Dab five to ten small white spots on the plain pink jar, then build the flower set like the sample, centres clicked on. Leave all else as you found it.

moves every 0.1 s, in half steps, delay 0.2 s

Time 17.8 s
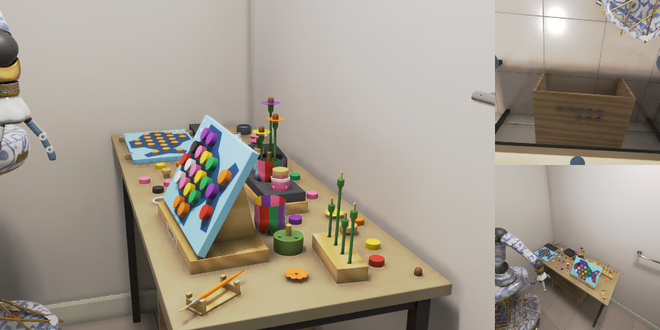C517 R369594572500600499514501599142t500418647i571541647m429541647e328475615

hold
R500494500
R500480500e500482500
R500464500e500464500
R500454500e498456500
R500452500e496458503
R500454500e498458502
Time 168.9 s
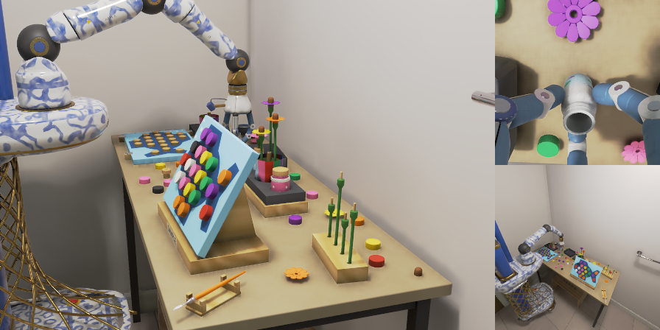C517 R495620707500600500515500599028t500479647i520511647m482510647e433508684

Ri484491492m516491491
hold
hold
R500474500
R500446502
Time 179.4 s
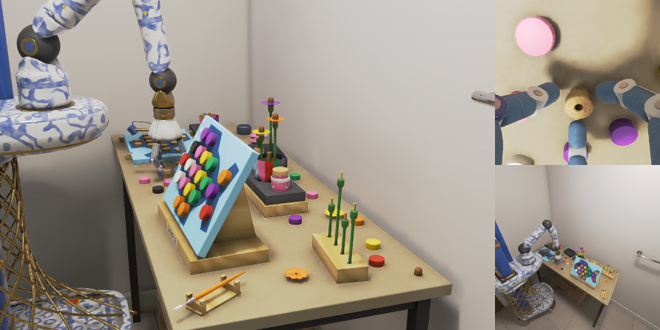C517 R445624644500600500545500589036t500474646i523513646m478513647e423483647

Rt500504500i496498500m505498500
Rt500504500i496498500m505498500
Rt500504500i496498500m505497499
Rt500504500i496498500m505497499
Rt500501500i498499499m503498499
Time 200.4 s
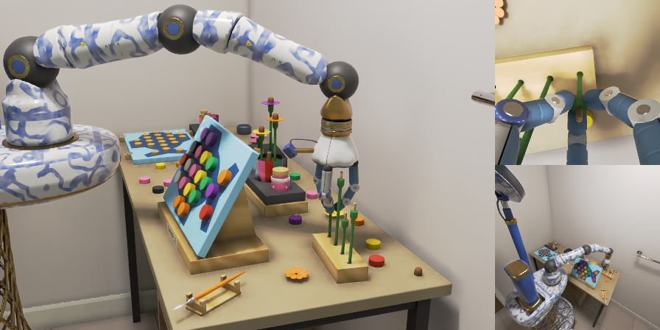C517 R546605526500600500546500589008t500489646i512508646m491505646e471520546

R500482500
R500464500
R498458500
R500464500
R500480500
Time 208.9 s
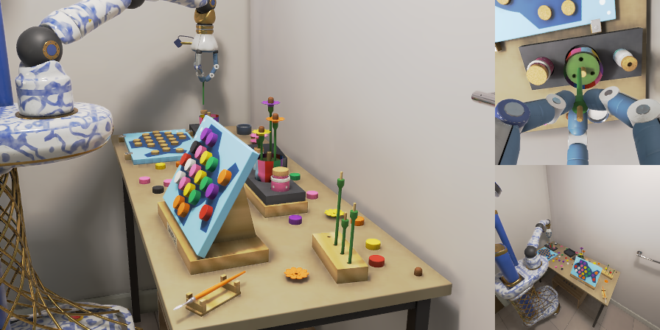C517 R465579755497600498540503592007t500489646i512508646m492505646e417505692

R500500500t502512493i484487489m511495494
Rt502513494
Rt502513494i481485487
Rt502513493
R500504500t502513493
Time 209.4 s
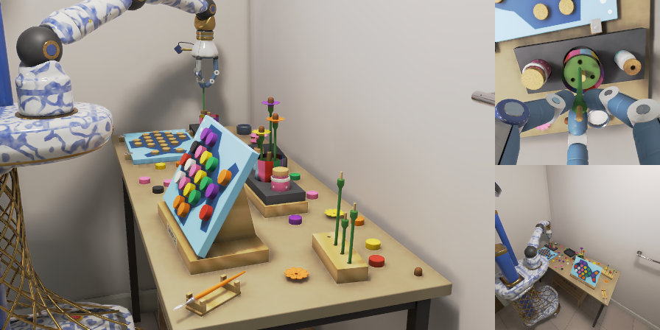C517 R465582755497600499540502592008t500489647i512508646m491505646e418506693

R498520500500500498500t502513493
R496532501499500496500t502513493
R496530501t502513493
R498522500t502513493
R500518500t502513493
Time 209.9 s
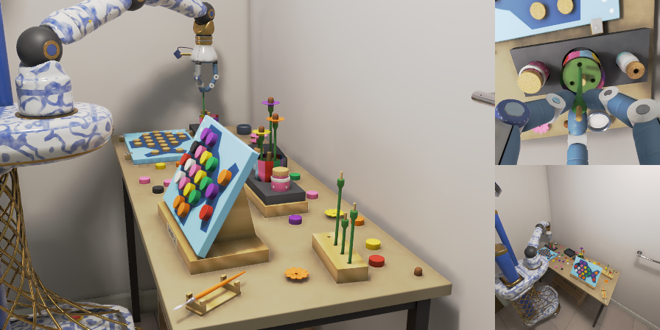C517 R464587756499600499540502592008t500489647i512507646m491505646e417506693

R500516500t502513493
Rt502513493
R500502500t502513493
Rt502513493
Rt502513493
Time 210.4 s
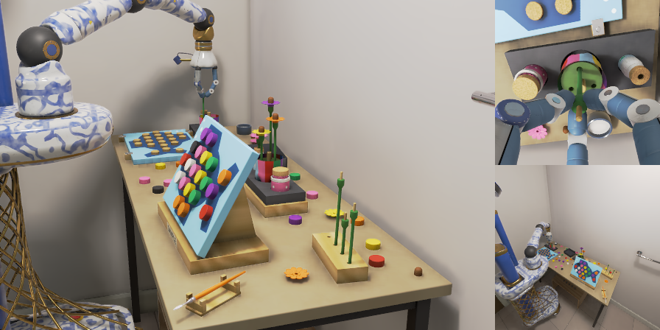C517 R464591756499600499540502592008t500489647i512507646m491505646e417508694

Rt502513493
R500504500t502513493
R500516498t502513493
R500526498t502513493
R500526500t502513493
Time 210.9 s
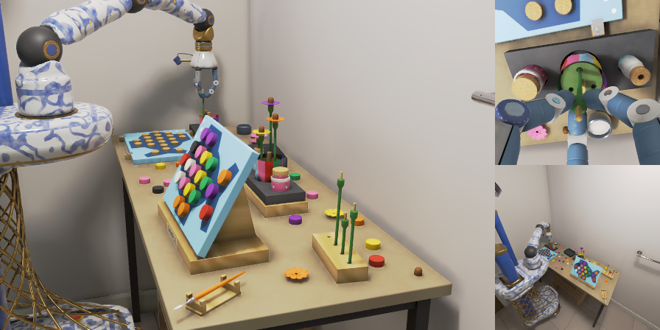C517 R464592756499600499540502592008t500489647i512507646m491505646e417508694

R500520500t502513493
R500510500t502513493m512496494
Rt502513493
Rt502513493
Rt502513493
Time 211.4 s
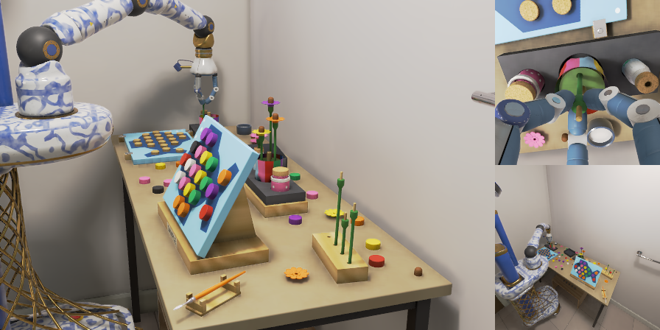C517 R464597756499600499540502592008t500489647i512507646m491505647e418510695

Rt502513493
Rt501509495i488490492m508497496
Rt500502499i497498498m502499499
Rt500499500i501500500m499500500
Rt500499500i501501500m499501500
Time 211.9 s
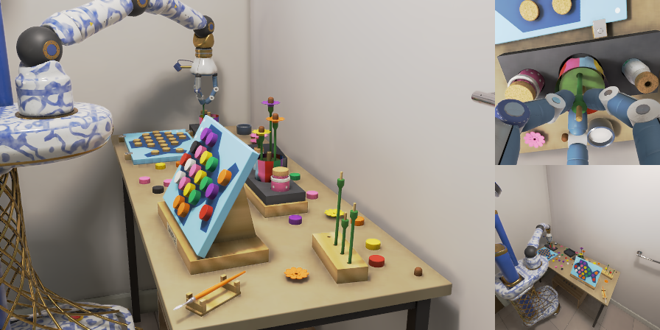C517 R464597756499600499540502592009t500488647i512508646m491505647e418510695

Rt500498500i501501500m498501500
Rt500498500i502501500m498502500
Rt500496500i503501500m497502500
hold
Ri501500500m497502500
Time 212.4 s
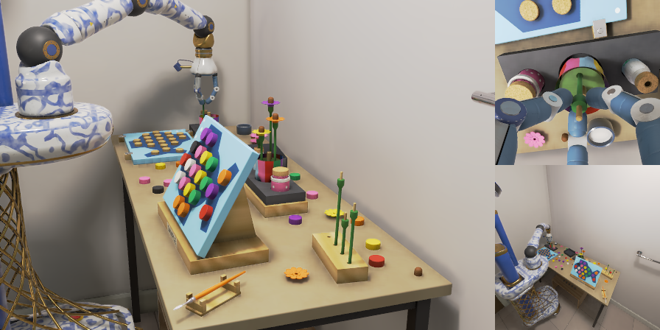C517 R464597756499600499540502592014t500485647i515509647m489507647e418510695

Ri499499500
Rm498501500
hold
hold
hold
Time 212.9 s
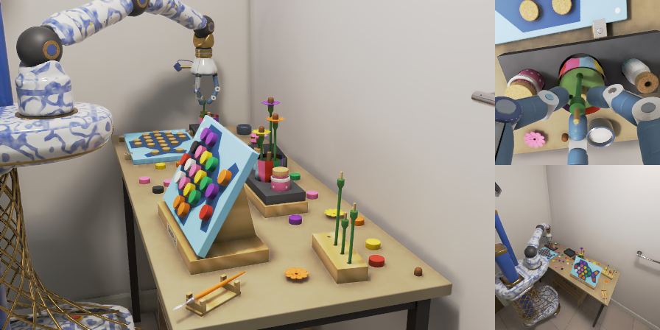C517 R464597756499600499540502592019t500483647i516509647m485509647e418510695

R500476500
R502452498t500498500i502501500m498501500
R504434487t500492500i507504500m493504500
R513428474500502500500t500487500i511506500m488506500
R528432452t500484500i514508500m485508500
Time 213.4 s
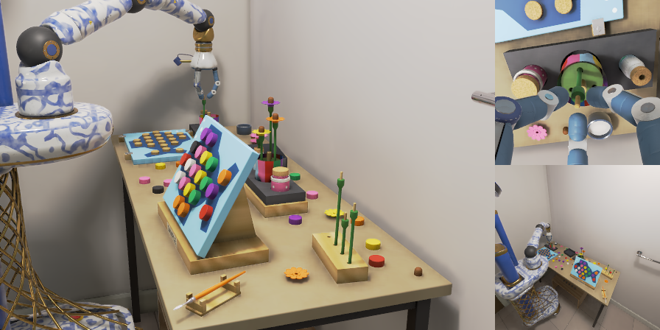C517 R465590755499600499540501592021t500482647i516509647m484509647e417508694

R541440428m489506500
R547450415500502500500
R548458411
R548460411500502500500
R551460412
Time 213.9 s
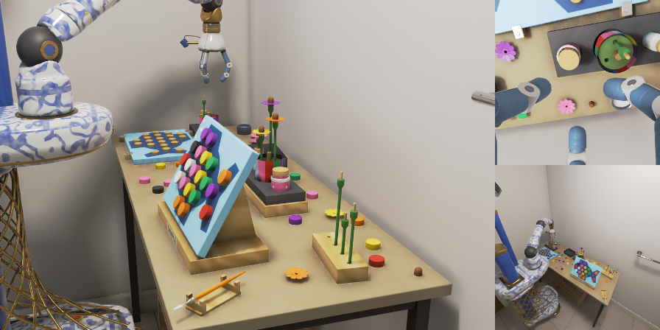C517 R474574738499600499541501591054t500465647i530517647m469518647e419494683

R550462410500502498500e506472459
R550462410e507476461
R549462413500502500500
R547464415
R539470432
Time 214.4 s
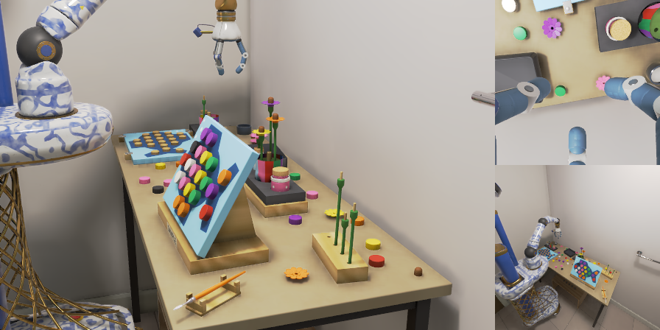C517 R488563713500600500542500591055t500464647i531518647m469518647e421484670

R526480454
R513490476
hold
hold
R500500502500502500500
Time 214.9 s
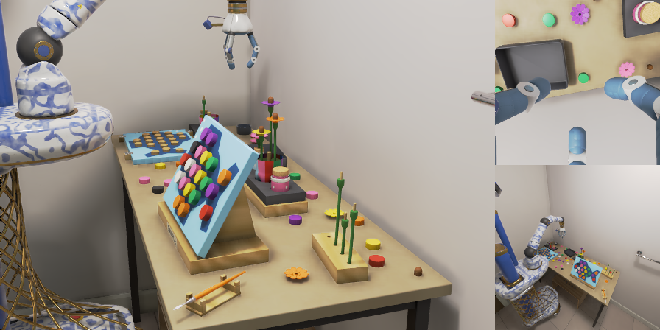C517 R495557699500600500543500590055t500464647i531518647m469518647e424482662

R500500500
hold
B500495500
B501485500
B502474500
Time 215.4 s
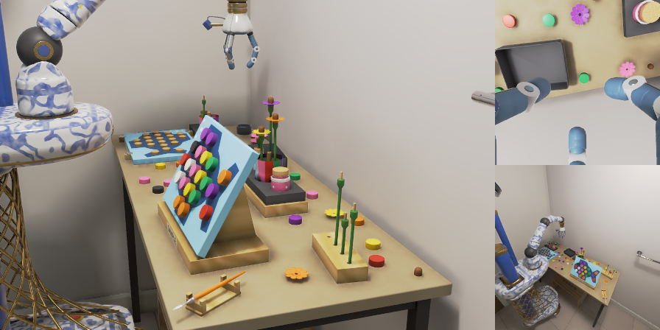C517 R495557699500600500544500590055t500464647i531518647m469518647e424482662

B503465500
B504457500
B505450501
B505445501
B505441500
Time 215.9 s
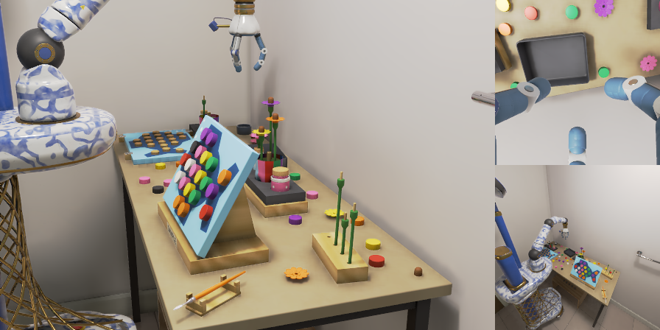C517 R502557683500600500544500590055t500464647i531518647m469518647e430482648

B505439500
B505440500
B505441501
B504444501
B504449500
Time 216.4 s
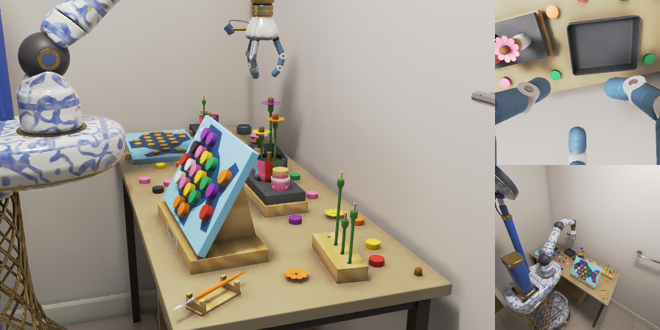C517 R515557650500600500543500590055t500464647i531518647m469518647e444482613

B504455500
B503465500
B502474500
B501483500
hold
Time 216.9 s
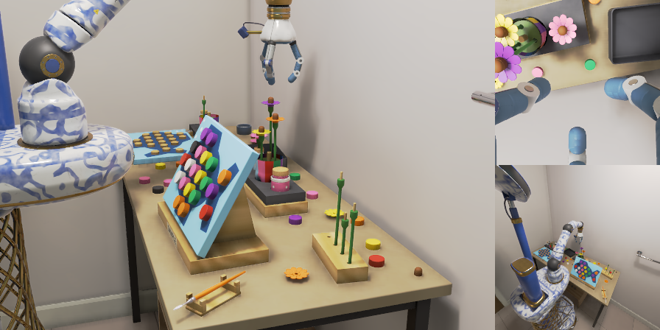C517 R524557629500600500543500590055t500464647i531518647m469518647e452482592

hold
hold
hold
hold
hold
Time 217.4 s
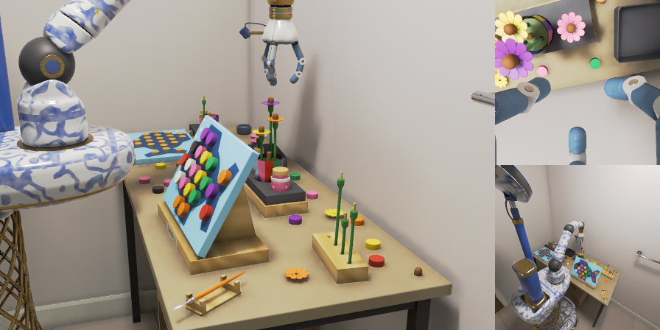C517 R524557628500600500543500590055t500464647i531518647m469518647e453482590

hold
R511500478
R524500456
R537500434
R545500419
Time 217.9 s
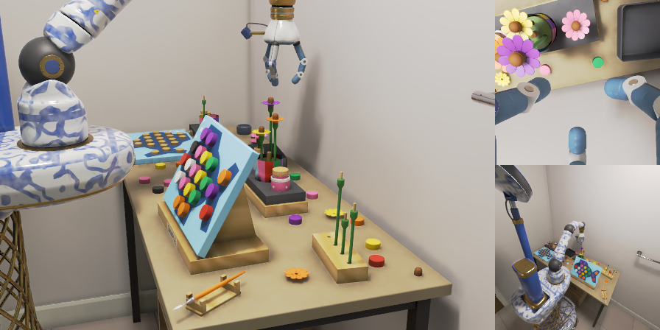C517 R527557623500600500543500590056t500464647i531518647m469518647e454482588

R548498411
R550498410
R550500410
R551502412
R551500412
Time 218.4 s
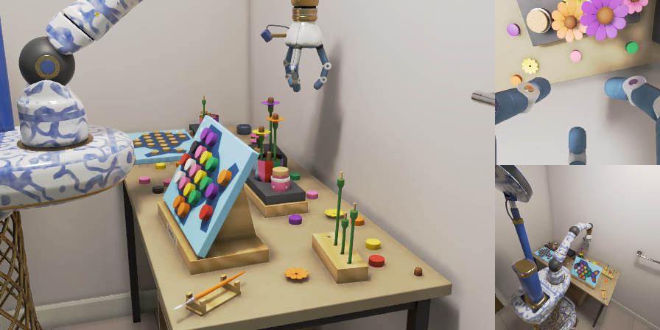C517 R538557602500600500543500590056t500464647i531518647m469518647e460485581

R549506415
R544530421
R535556435
R528578452
R519592465
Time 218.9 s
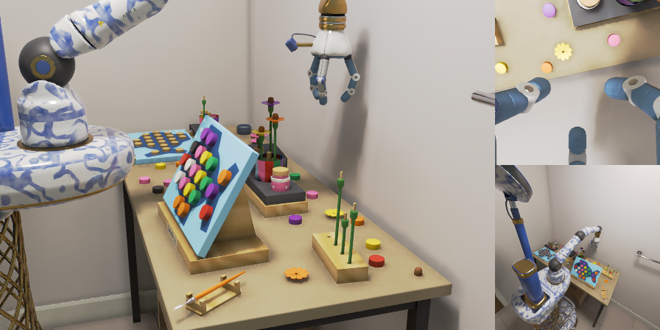C517 R551562579499600500543500590056t500464647i531518647m469518647e470495571

R513596478
R510598484
R507598489
R503600492
R501598494
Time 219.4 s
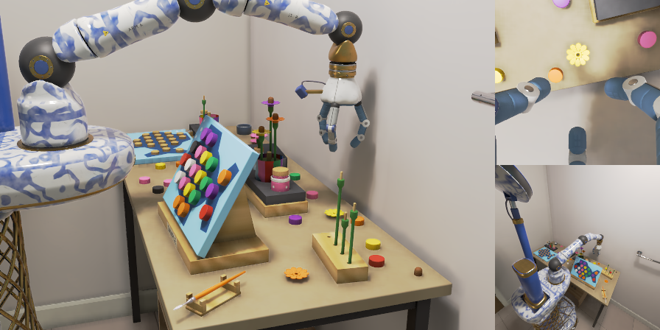C517 R555590571499600500543501590056t500464647i531518647m469518647e477508566

R501594496
R502574500
R500552500
R500526500
R500508500
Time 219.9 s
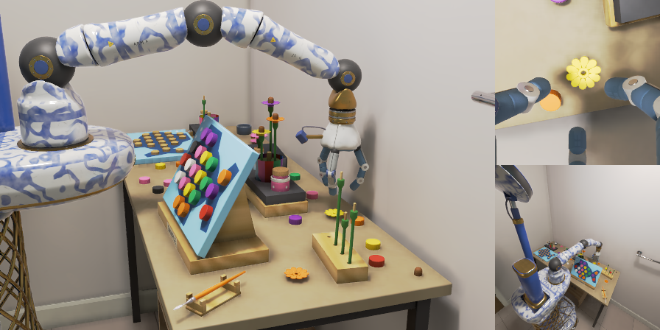C517 R556611570499600500543501590056t500464647i531518647m469518647e480519566

hold
hold
hold
R498516502
R495534507
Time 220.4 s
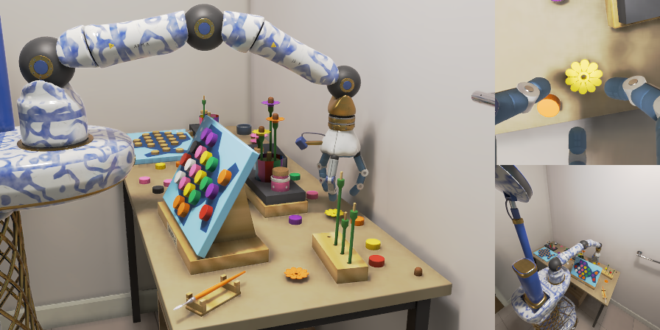C517 R556614570500600500543501590056t500464647i531518647m469518647e480521566

R495542507
R495544505
R498538502
R500530502
R500516500
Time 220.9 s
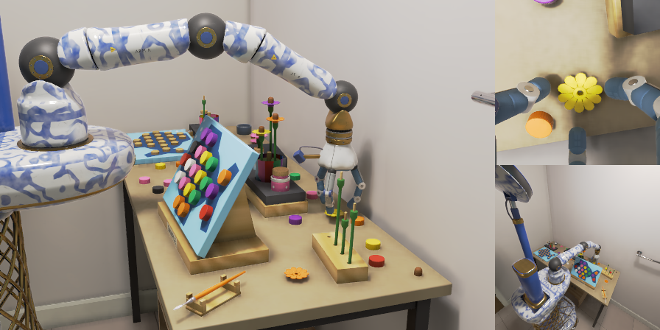C517 R555624572500600499543501590056t500464647i531518647m469518647e482527567

hold
hold
hold
R500502500t500504500i497498500m503498500
R500506500t500509500i493496500m508496500
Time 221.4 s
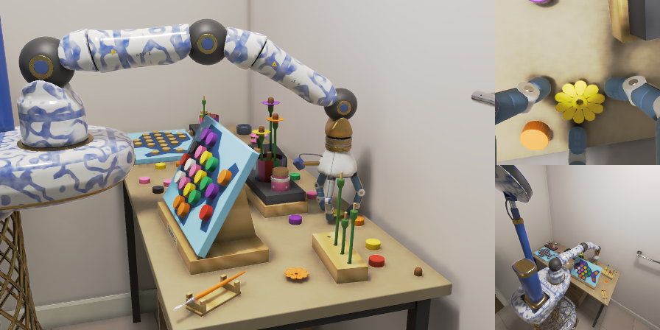C517 R555626572500600500543501590056t500464647i531518647m469518647e482528567

Rt500504500i498499500m502499500
Rt500504499i495497499m505497499
R500504500t500503499i495497499m505497499
R500506500t500504499
hold
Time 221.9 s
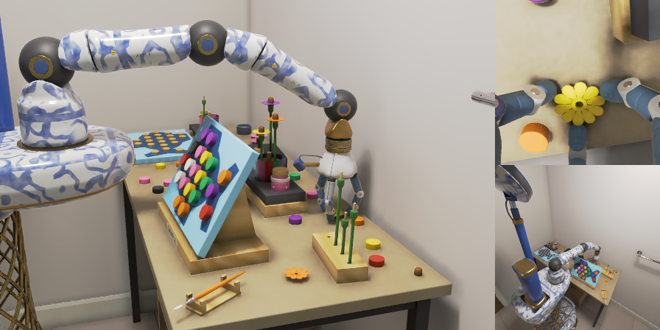C517 R555627572500600500543500590045t500471647i526515646m473515647e482529567

R498506500
hold
Ri496499499m504498499
R498502500
R498482500
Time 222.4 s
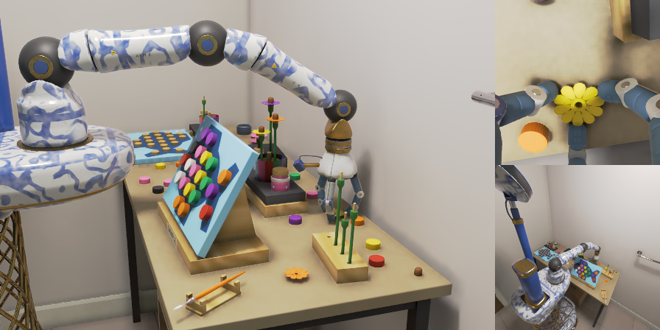C517 R555627572500600500543500590043t500471647i525514647m474515646e482529567

R498454500
R500422500
R500400500500498500500
R500392500
R500392498500498502500
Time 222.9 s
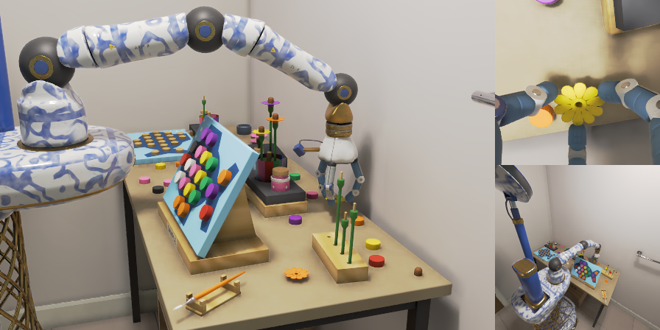C517 R555612572501600500543500590043t500472647i525515647m474515646e480518567

R500392498500496502500
R500392500
R500392500500498500500
R500394500500496502500
R500394500
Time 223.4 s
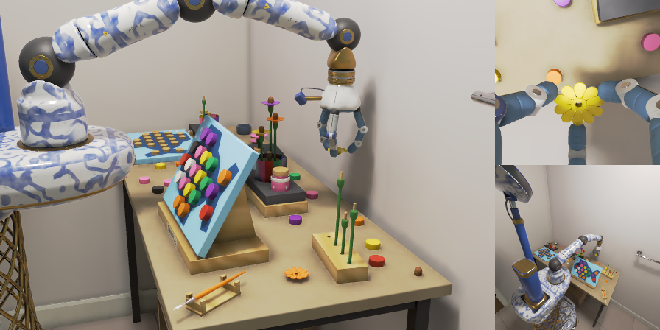C517 R555582572501600500541500591043t500472647i525515647m474515646e475504566

R500398500500498502500
R498418500500498500500
R498444500
R500472502
hold
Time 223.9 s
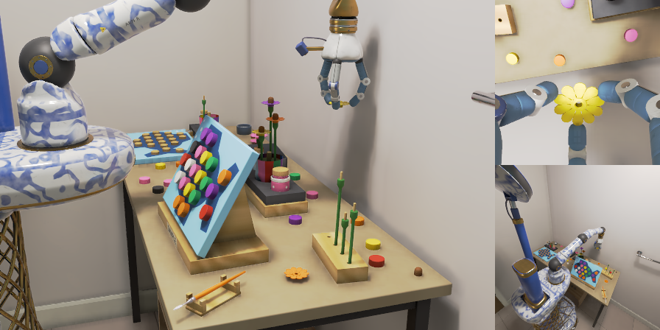C517 R555560572500600500539500592043t500472647i525515647m474515646e474501566

R500500500
hold
hold
B500504500
B499511500
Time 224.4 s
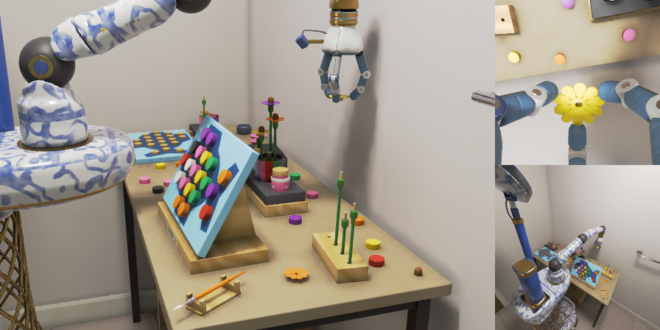C517 R555557572500600500539500592043t500472647i525515647m474515646e474502566

B498519500
B497526500
B497533500
B496538500
B496543500
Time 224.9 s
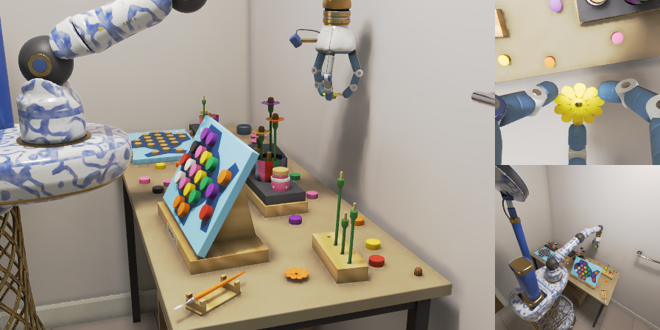C517 R551557580500600500539500592043t500472647i525515647m474515646e471502573

B496547500
B495550499
B495552499
B495553500
B495553500
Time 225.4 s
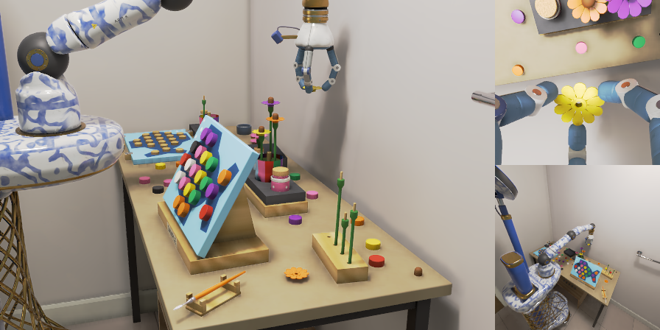C517 R541558603500600500539500592043t500472647i525515647m474515646e462502595

B495550500
R500500498 B495547500
B496543500
B497538500
B497533500
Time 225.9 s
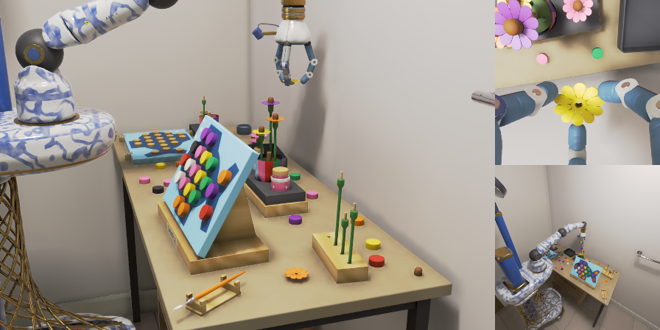C517 R530557631500600500539500592043t500472647i525515647m474515646e449502625

B497525500
B498518500
B499511500
hold
hold
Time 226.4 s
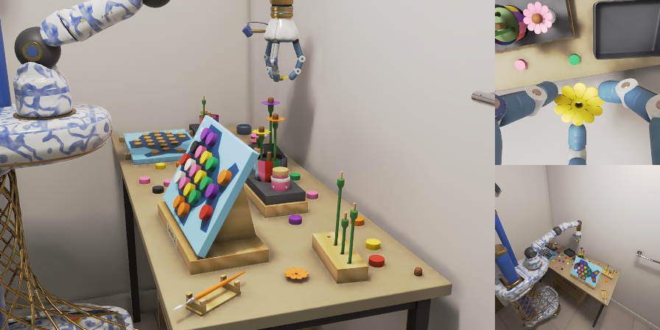C517 R525557642500600500539500592043t500472647i525515647m474515646e444502636

hold
hold
hold
hold
R487500522
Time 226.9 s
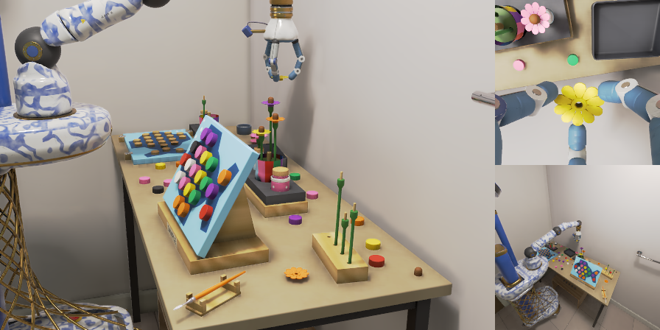C517 R525558643500600500539500592043t500472647i525515647m474515646e444502637

R474500548
R459498570
R453498583
R450498592
R448498594
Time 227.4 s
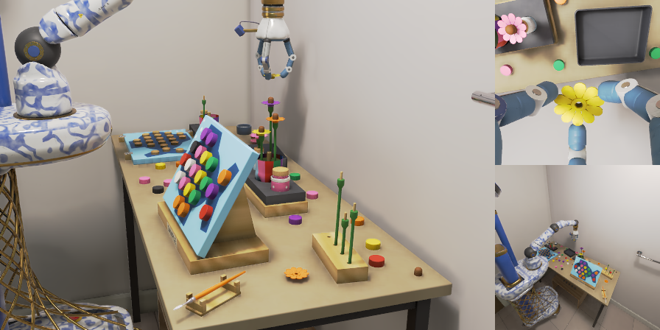C517 R517558657500600500539500592043t500472647i525515647m474515646e437491643

R448498592
R448498592
R448500594
R448500592
R448498592
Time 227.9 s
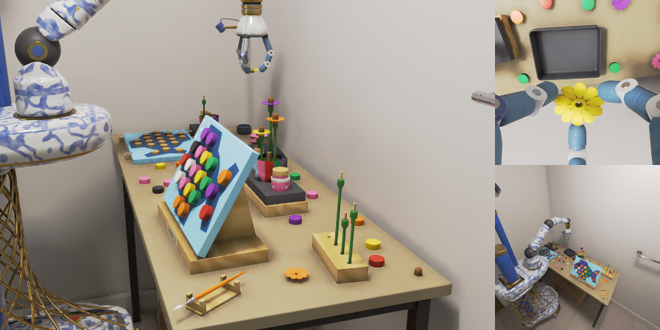C517 R503558683500600500539500592043t500472647i525515647m474515646e428483653

R448498592
R450500592
R450500594
R448500594
R448500594
